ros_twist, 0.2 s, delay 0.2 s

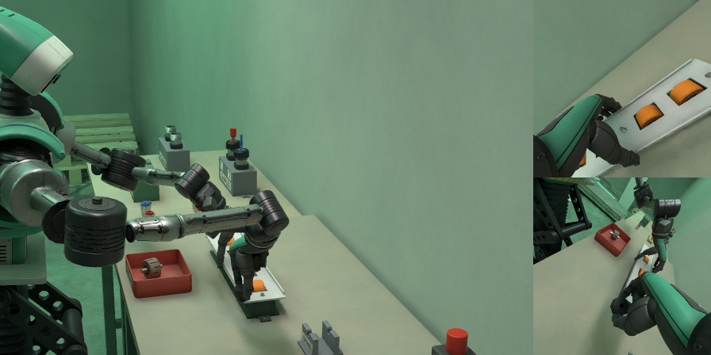R 442 -284 103, 0 0 -100, -8 100 0, 15, tips 15 27 124, 15 69 125, 6 45 63, -11 43 56, -22 42 51. L 502 -26 53, 2 -3 -100, -100 1 -2, 84, tips 15 3 125, 21 -96 126, 4 -96 126, -13 -96 122, -27 -94 108. Base. Camera 89 -1733 796, 25 92 -30, 96 -26 1

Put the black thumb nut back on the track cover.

right_twist: {linear: {x: 0.000, y: 0.000, z: 0.000}, angular: {x: 0.00, y: 0.00, z: 0.00}}
right_gripper: {position: 0.000}
right_thumb: {thumb_x: 0.000, thumb_y: 0.000, thumb_z: 0.000}
right_index: {index_x: 0.000, index_y: 0.000, index_z: 0.000}
right_middle: {middle_x: 0.000, middle_y: 0.000, middle_z: 0.000}
right_ring: {ring_x: 0.000, ring_y: 0.000, ring_z: 0.000}
right_little: {little_x: 0.000, little_y: 0.000, little_z: 0.000}
left_twist: {linear: {x: 0.001, y: 0.000, z: 0.004}, angular: {x: 0.00, y: 0.00, z: 0.00}}
left_gripper: {position: 0.086}
left_thumb: {thumb_x: 0.000, thumb_y: 0.106, thumb_z: -0.003}
left_index: {index_x: 0.000, index_y: -0.065, index_z: -0.005}
left_middle: {middle_x: 0.000, middle_y: -0.035, middle_z: 0.000}
left_ring: {ring_x: -0.001, ring_y: -0.025, ring_z: -0.001}
left_little: {little_x: 0.000, little_y: 0.000, little_z: 0.000}
cmd_vel: {linear: {x: 0.000, y: 0.000}, angular: {z: 0.00}}
